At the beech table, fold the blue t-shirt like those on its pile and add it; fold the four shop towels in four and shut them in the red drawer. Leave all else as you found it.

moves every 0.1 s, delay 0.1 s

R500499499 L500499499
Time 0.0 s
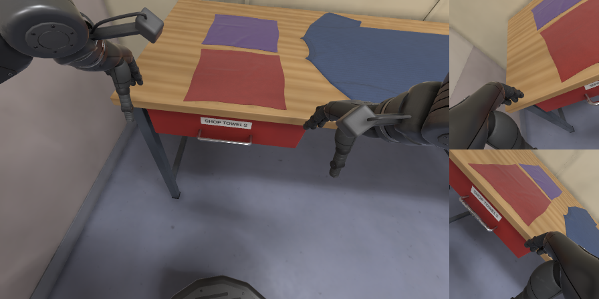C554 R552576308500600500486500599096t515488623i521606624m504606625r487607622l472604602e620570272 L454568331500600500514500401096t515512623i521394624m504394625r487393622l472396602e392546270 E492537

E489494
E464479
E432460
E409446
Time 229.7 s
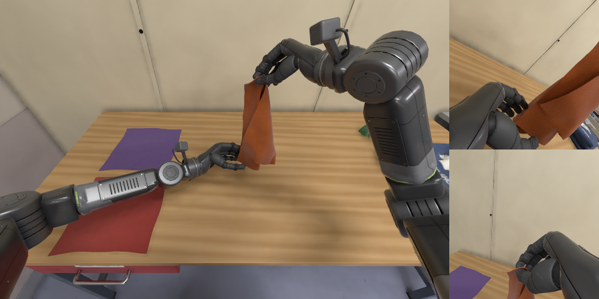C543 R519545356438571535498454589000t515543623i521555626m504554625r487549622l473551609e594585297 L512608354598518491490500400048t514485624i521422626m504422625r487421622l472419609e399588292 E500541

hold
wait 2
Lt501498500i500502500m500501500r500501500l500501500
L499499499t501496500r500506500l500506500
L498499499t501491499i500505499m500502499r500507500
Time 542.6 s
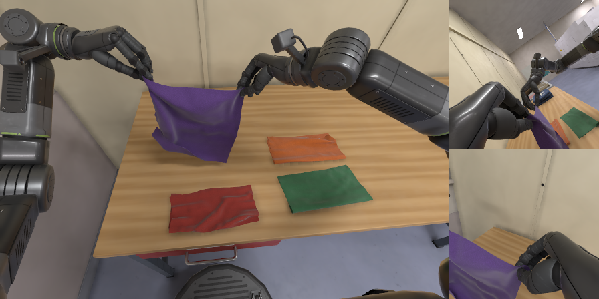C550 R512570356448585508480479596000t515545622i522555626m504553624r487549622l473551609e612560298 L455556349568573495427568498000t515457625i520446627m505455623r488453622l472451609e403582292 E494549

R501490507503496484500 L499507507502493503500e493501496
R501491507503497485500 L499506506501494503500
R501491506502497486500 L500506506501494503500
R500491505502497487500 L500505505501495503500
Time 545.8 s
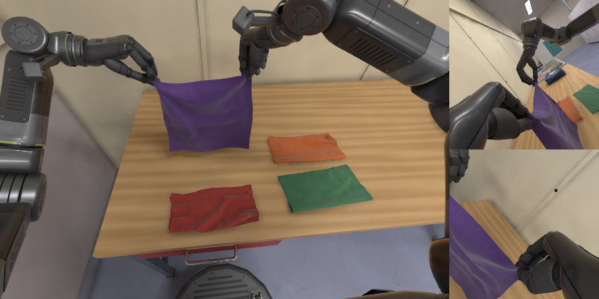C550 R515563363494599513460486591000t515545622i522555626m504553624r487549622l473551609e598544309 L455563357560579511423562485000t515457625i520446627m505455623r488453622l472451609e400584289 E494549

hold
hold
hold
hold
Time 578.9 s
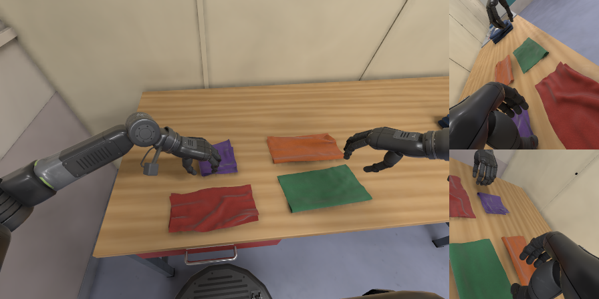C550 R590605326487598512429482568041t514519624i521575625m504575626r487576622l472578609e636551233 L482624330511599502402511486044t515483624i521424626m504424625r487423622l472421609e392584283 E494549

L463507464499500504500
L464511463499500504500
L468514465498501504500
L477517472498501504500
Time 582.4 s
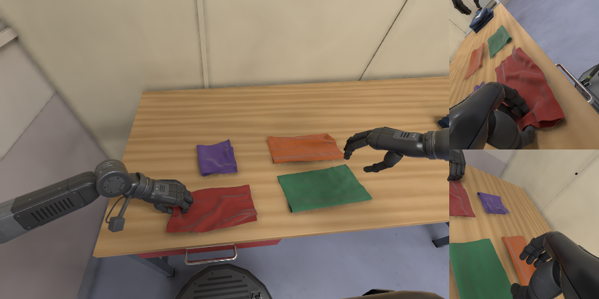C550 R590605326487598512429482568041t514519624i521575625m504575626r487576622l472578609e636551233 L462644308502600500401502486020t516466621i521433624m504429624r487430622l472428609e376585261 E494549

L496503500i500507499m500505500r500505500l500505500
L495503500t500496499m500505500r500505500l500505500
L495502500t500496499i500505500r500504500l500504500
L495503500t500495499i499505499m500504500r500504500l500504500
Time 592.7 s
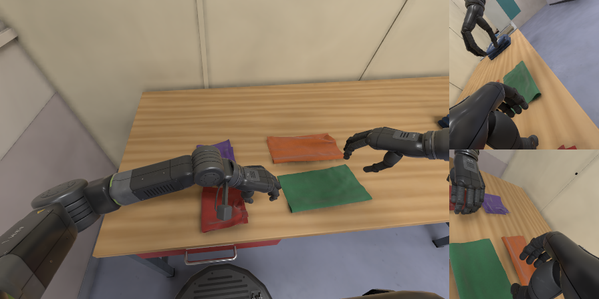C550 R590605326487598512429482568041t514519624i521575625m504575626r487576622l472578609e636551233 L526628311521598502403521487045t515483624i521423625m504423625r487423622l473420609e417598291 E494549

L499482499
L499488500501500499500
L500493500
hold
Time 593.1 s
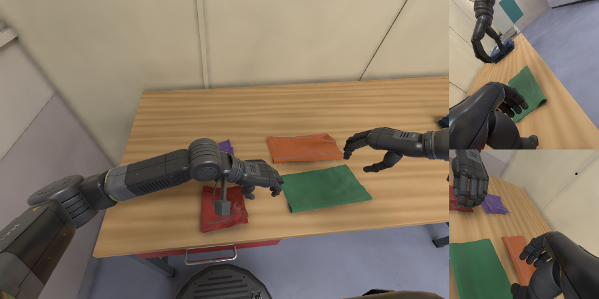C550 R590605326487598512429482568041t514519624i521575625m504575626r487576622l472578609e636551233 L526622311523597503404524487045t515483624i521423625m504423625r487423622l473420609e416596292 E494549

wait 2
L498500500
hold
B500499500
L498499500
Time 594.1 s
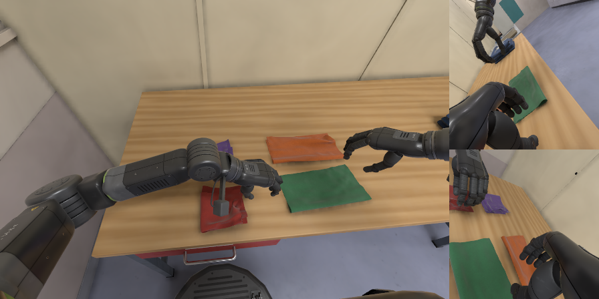C550 R590605326487598512429482568041t514519624i521575625m504575626r487576622l472578609e636551233 L525622311523597503404524487045t515483624i521423625m504423625r487423622l473420609e416596292 E494549

L495499500 B500496500
L494499500 B500495500
L492499499 B500494500
L492499499 B500494500
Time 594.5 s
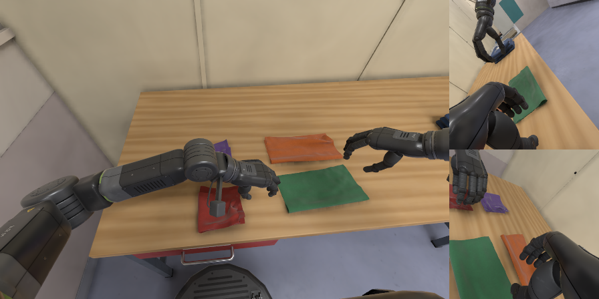C550 R590605326487598512429482568041t514519624i521575625m504575626r487576622l472578609e636551233 L523622311523597503404524487045t515483624i521423625m504423625r487423622l473420609e414596291 E494549

L493499499 B500494500
L491499499 B500493500
L490500499 B500492500
L490500499 B501491500
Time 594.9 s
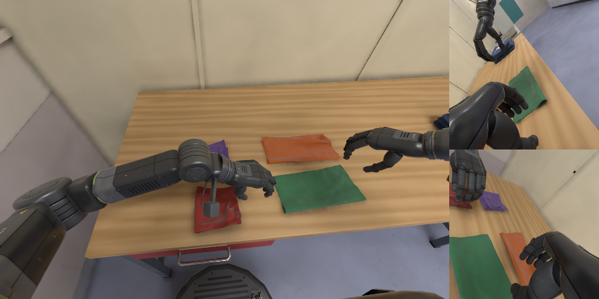C550 R590605326487598512429482568041t514519624i521575625m504575626r487576622l472578609e636551233 L520622310523597503404524487045t515483624i521423625m504423625r487423622l473420609e411595290 E494549

L490499499 B501491500
L489499500 B500491500
L488499499 B500490500
L488499498 B500489500
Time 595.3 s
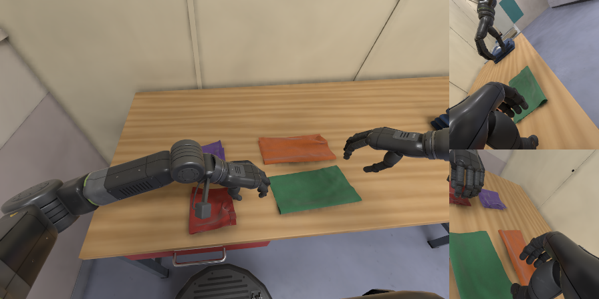C550 R590605326487598512429482568041t514519624i521575625m504575626r487576622l472578609e636551233 L517622310523597503404524487045t515483624i521423625m504423625r487423622l473420609e408595288 E494549

L488500498 B500489500
L487500499 B500489500
L486500499 B500488500
L486499498 B500488500
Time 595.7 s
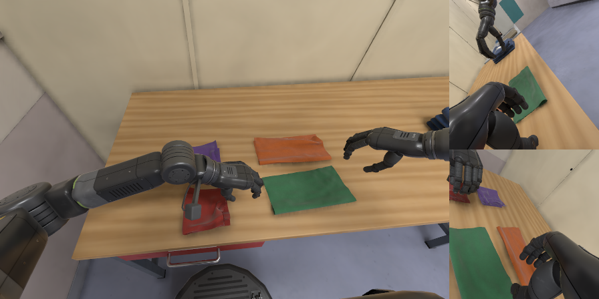C550 R590605326487598512429482568041t514519624i521575625m504575626r487576622l472578609e636551233 L512622310523597504404524487045t515483624i521423625m504423625r487423622l473420609e404594286 E494549

L485500498499500500500 B500487500
L485500499 B501487500
L485500499 B501487500
L484499499 B500486500
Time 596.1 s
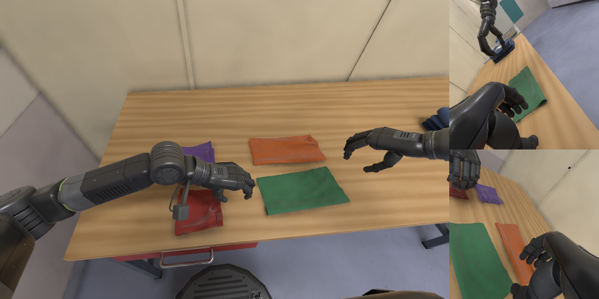C550 R590605326487598512429482568041t514519624i521575625m504575626r487576622l472578609e636551233 L506622309523597503404524487045t515483624i521423625m504423625r487423622l473420609e398593283 E494549

L483499498 B500486500
L484499498e486493492 B500486500
L483499498e486493492 B500485500
L482500498e486493491 B500484500
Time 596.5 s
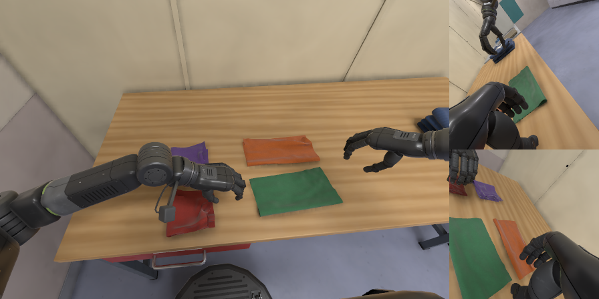C550 R590605326487598512429482568041t514519624i521575625m504575626r487576622l472578609e636551233 L500622308523597503404524487045t515483624i521423625m504423625r487423622l473420609e393591280 E494549

L483500498 B501484500
L482500498 B501484500
L482499499 B500484500
L481499498 B500484500
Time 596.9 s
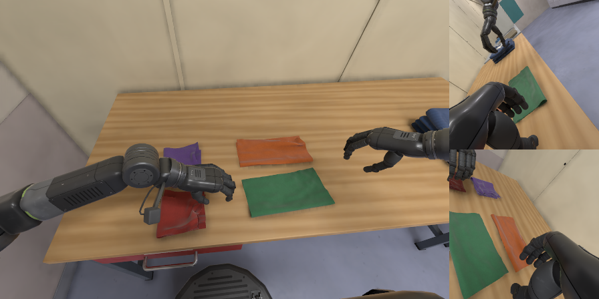C550 R590605326487598512429482568041t514519624i521575625m504575626r487576622l472578609e636551233 L493622307523597503404523487045t515483624i521423625m504423625r487423622l473420609e387589275 E494549

L481499498 B500484500
L481500498 B500484500
L481500498 B500483500
L481500498 B501483499
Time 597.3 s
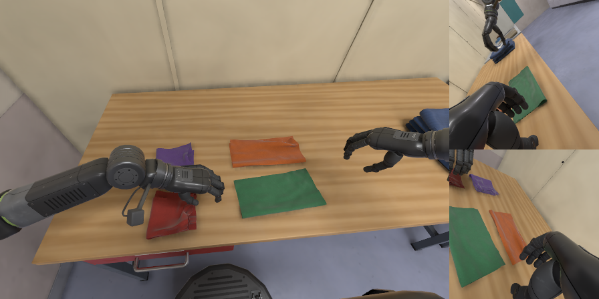C550 R590605326487598512429482568041t514519624i521575625m504575626r487576622l472578609e636551233 L486622306523597503404524487045t515483624i521423625m504423625r487423622l473420609e382586270 E494549

L481500498 B501482499
L480500498 B500482500
L480500498 B500483501
L480499498 B500483500
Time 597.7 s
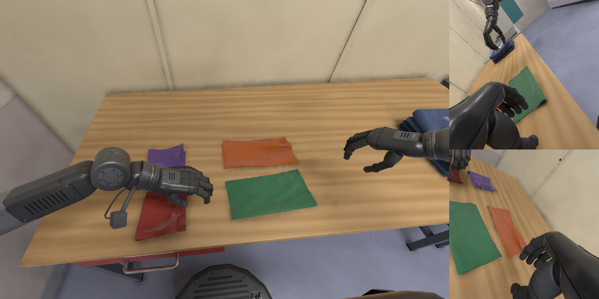C550 R590605326487598512429482568041t514519624i521575625m504575626r487576622l472578609e636551233 L479622305523597503404523487045t515483624i521423625m504423625r487423622l473420609e377584264 E494549

L479499498 B500482500
L480500498 B500482500
L480500498 B501482500
L481500499 B501483500
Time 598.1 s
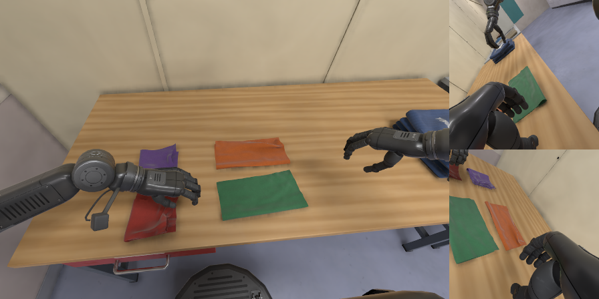C550 R590605326487598512429482568041t514519624i521575625m504575626r487576622l472578609e636551233 L471622304523597503404524487045t515483624i521423625m504423625r487423622l473420609e373581258 E494549

L480500499 B500482500
L480500498 B500482500
L481500498 B500483500
L480500498 B500483500
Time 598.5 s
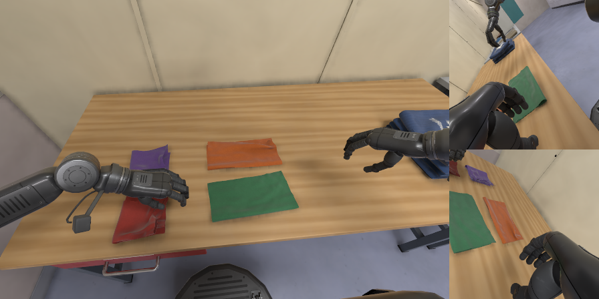C550 R590605326487598512429482568041t514519624i521575625m504575626r487576622l472578609e636551233 L463622303523597503404524487045t515483624i521423625m504423625r487423622l473420609e369577252 E494549

L480500498 B500483500
L480500498 B501483500
L481499499 B501483500
L481500499 B500483500
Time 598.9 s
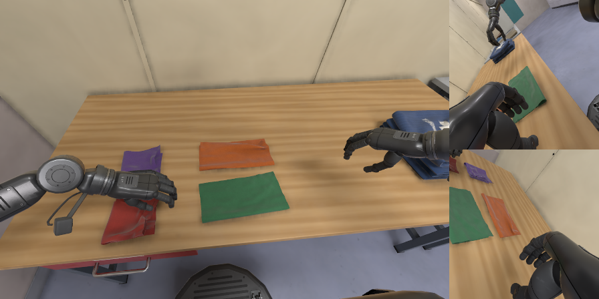C550 R590605326487598512429482568041t514519624i521575625m504575626r487576622l472578609e636551233 L456622303523597503404524487045t515483624i521423625m504423625r487423622l473420609e367574247 E494549

L482500498 B500483500
L481500498 B500483500
L482499499 B500484500
L482500499 B500484500
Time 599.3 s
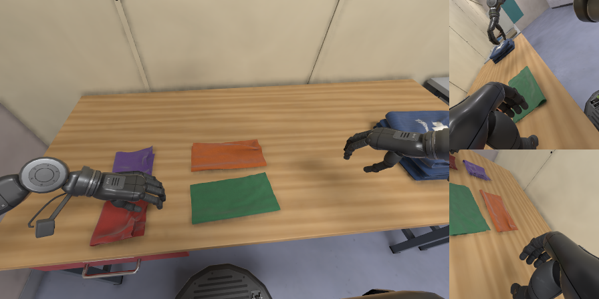C550 R590605326487598512429482568041t514519624i521575625m504575626r487576622l472578609e636551233 L448622302523597503404524487045t515483624i521423625m504423625r487423622l473420609e365571242 E494549

L482500498 B501484500
L482500498 B501485500
L483500499 B500485500
L483500499 B500485500
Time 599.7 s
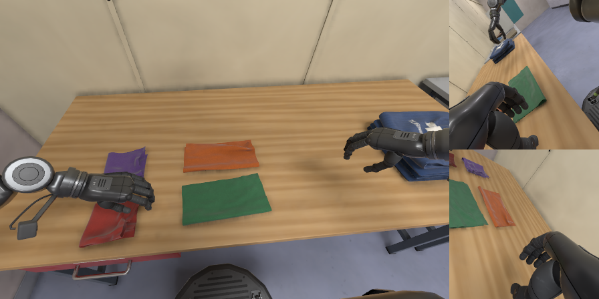C550 R590605326487598512429482568041t514519624i521575625m504575626r487576622l472578609e636551233 L441622301523597503404524487045t515483624i521423625m504423625r487423622l473420609e363567237 E494549

L485500498 B500486500
L484500499 B500486499
L484500499 B500486499
L485500499 B501486500
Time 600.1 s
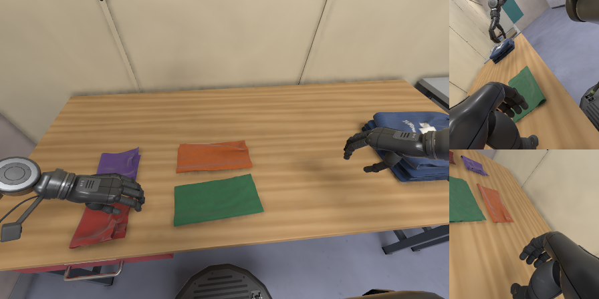C550 R590605326487598512429482568041t514519624i521575625m504575626r487576622l472578609e636551233 L435622300523597503404523487045t515483624i521423625m504423625r487423622l473420609e363564234 E494549

L486500499 B501487501
L486500500 B500488500
L486499500 B500488500
L486500499 B500488500
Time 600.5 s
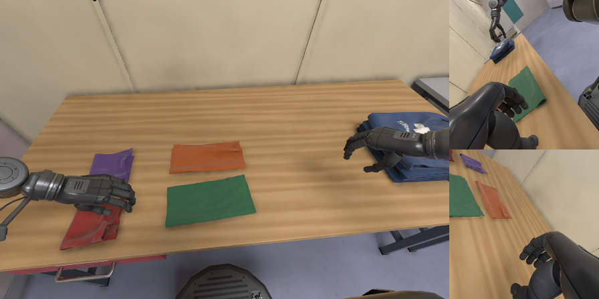C550 R590605326487598512429482568041t514519624i521575625m504575626r487576622l472578609e636551233 L429622299523597503404523487045t515483624i521423625m504423625r487423622l473420609e362562231 E494549

L488500499 B500489500
L489500499 B500490500
L488500499 B500490500
L489500499 B500490500
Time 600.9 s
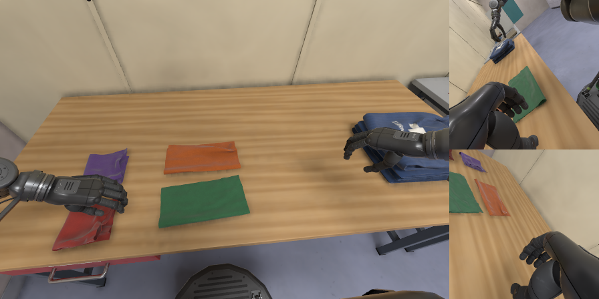C550 R590605326487598512429482568041t514519624i521575625m504575626r487576622l472578609e636551233 L424622299523597503404523487045t515483624i521423625m504423625r487423622l473420609e362560230 E494549

L490500499 B500491500
L490500500 B501491500
L490500500 B501492500
L491500501 B500492500
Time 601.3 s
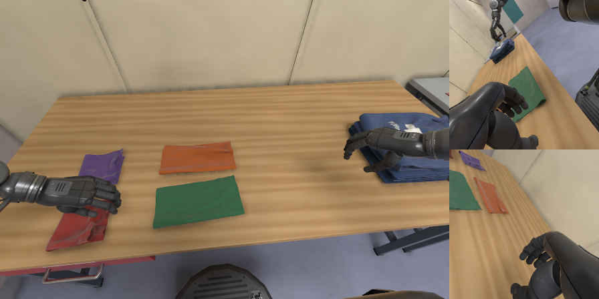C550 R590605326487598513429482568041t514519624i521575625m504575626r487576622l472578609e636551233 L420622298523597503404524487045t515483624i521423625m504423625r487423622l473420609e362558228 E494549

L492500500 B500493500
L493499499 B500494500
L493499500 B500494500
L493500500 B500494500
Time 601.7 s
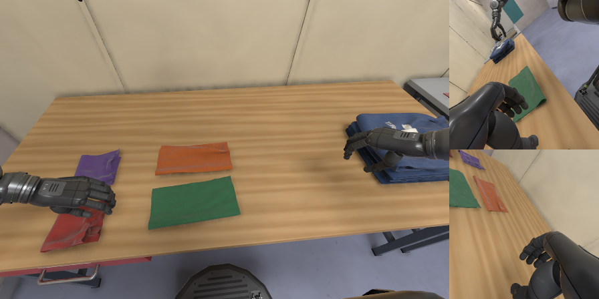C550 R590605326487598512429482568041t514519624i521575625m504575626r487576622l472578609e636551233 L417622298523597503404523487045t515483624i521423625m504423625r487423622l473420609e362557227 E494549

L495500500 B500495500
L496500500 B500496500
L496500501 B500497500
L496500501 B500497500
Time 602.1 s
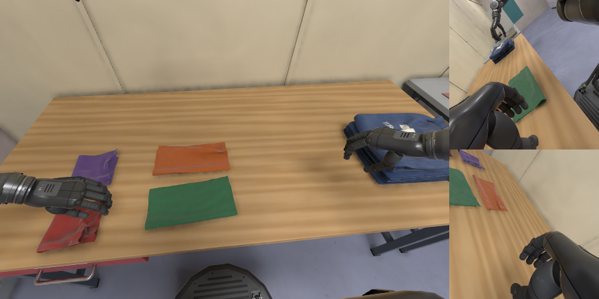C550 R590605326487598512429482568041t514519624i521575625m504575626r487576622l472578609e636551233 L415622298523597503404523487045t515483624i521423625m504423625r487423622l473420609e362556227 E494549

L496500501 B500497500
hold
L499499500
L499500500
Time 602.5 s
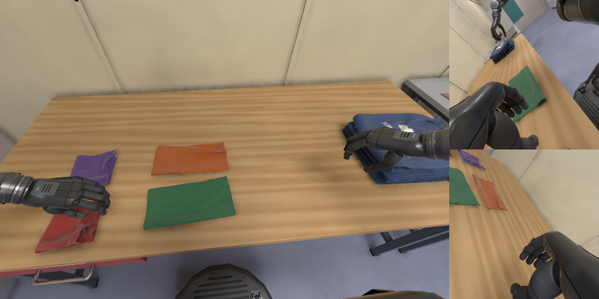C550 R590605326487598512429482568041t514519624i521575625m504575626r487576622l472578609e636551233 L414622298523597503404523487045t515483624i521423625m504423625r487423622l473420609e362556227 E494549

hold
L499500501
hold
hold
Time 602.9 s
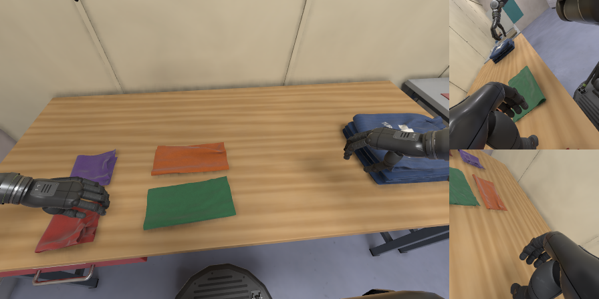C550 R590605326487598512429482568041t514519624i521575625m504575626r487576622l472578609e636551233 L413622297523597503404523487045t515483624i521423625m504423625r487423622l473420609e362556226 E494549

L501500501
L504500503500500501500
L510500505500500502500
L520501510499499504500
L528503514499499506500
